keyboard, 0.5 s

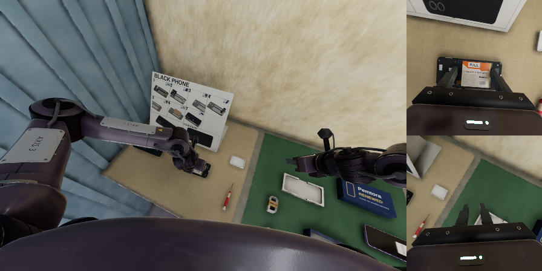R 344 504 247, -9 87 49, 99 0 17, 25. L -37 637 291, 12 94 33, 94 0 -35, 79. Base. Head 5 54. Camera 1511, 0 81 59, 100 0 0

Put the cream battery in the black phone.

L> z15
